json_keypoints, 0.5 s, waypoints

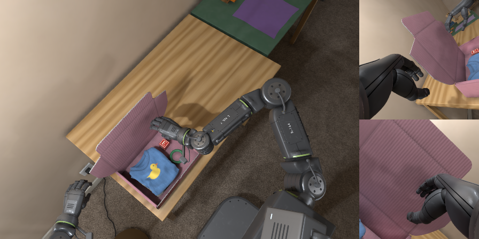R 587 -75 193, 58 10 -81, 80 13 59, 45, tips 12 11 104, 17 68 106, 3 68 106, -11 68 102, -24 70 92. L 633 245 209, 28 -43 -86, -47 72 -51, 27, tips 13 -20 105, 18 -59 105, 3 -59 105, -11 -60 102, -23 -60 92. Base. Camera 275 124 1116, 27 -29 -92, -78 -62 -4
{"right": {"points": [517.1, -86.9, 289.5, 561.3, -79.4, 173.6, 612.7, -71.3, 211.7], "thumb": [12.4, 10.8, 104.2], "index": [17.3, 67.8, 105.5], "middle": [3.4, 68.0, 105.6], "ring": [-10.6, 68.1, 102.1], "little": [-23.5, 69.6, 92.1]}, "left": {"points": [599.2, 296.0, 312.0, 621.8, 261.5, 197.0, 643.5, 227.9, 220.7], "thumb": [12.9, -19.9, 104.9], "index": [17.8, -59.2, 105.5], "middle": [2.9, -58.9, 105.4], "ring": [-10.9, -59.6, 102.4], "little": [-23.5, -60.3, 91.9]}, "base": [0.0, 0.0, 0.000]}

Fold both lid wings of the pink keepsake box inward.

{"right": {"points": [519.2, -88.1, 295.6, 573.9, -78.6, 184.4, 621.6, -69.9, 227.4], "thumb": [12.5, 10.5, 104.2], "index": [17.3, 67.9, 105.5], "ring": [-10.6, 68.3, 102.1], "little": [-23.5, 69.8, 92.1]}, "left": {"points": [627.4, 285.9, 310.0, 649.5, 250.9, 195.0, 670.9, 217.2, 218.8], "index": [17.8, -58.7, 105.5], "middle": [2.8, -59.0, 105.4], "ring": [-10.9, -59.2, 102.4], "little": [-23.5, -59.6, 91.9]}, "base": [0.0, -0.3, 0.000]}
